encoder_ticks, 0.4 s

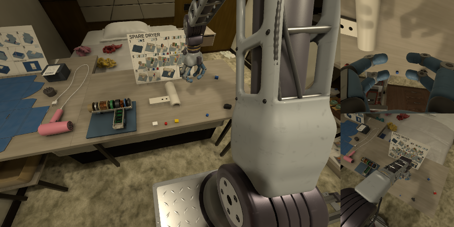R joints 4 33 98 -6 55 72, 835 -61 139, -11 -8 -99, 31 -95 5, 31, tips 18 -24 131, 18 24 131, -18 24 131, -18 -24 130. Torso joints 394. Base. Camera 292 175 559, 62 -12 -78, -20 -98 0
2094,2428,3163,1977,2669,2869,31,18,-24,131,18,24,131,-18,24,131,-18,-24,130,394,0,0,2048

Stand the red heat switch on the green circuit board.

2093,2428,3163,1976,2669,2869,32,18,-24,130,18,24,130,-18,24,130,-18,-24,130,394,2,-114,2051
